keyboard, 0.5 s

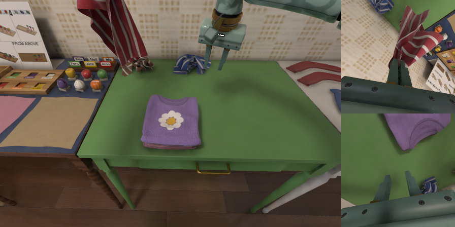R 136 250 459, 0 99 17, -94 -6 34, 34. L -179 -26 523, 2 76 65, -87 34 -37, 3. Base. Head 0 46. Camera 1253, 0 72 69, 100 0 0

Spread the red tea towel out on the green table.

L> r1 s1 x1 H 4.2 -9.5
